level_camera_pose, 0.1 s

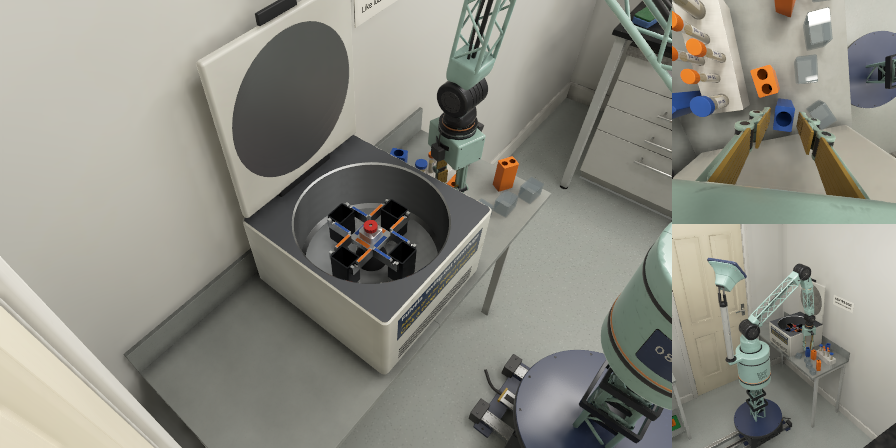R 238 1055 964, 0 100 0, 47 0 -88, 54. Base. Camera 1167, -5 77 64, 100 6 0
R560764491500600500547500412054 B500500500

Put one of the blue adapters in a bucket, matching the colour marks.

R560764491500600500547500412014
